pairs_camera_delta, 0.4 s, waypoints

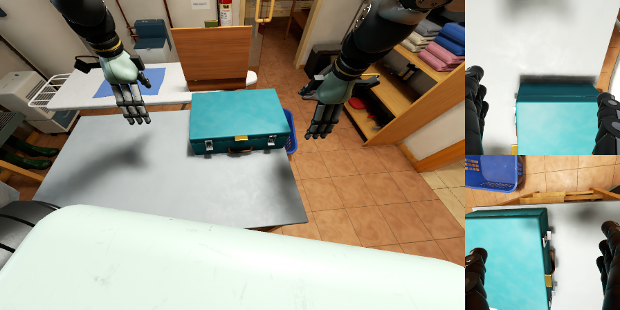R 231 -127 460, -2 33 94, 8 94 -33, 126, tips 0 -76 145, 23 74 147, 0 74 146, -23 74 146. L -276 -169 478, -2 45 89, -8 -89 45, 126, tips 0 76 145, 23 -74 147, 0 -74 147, -23 -74 147. Base. Head 8 58. Camera 576, 0 -53 -85

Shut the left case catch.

done
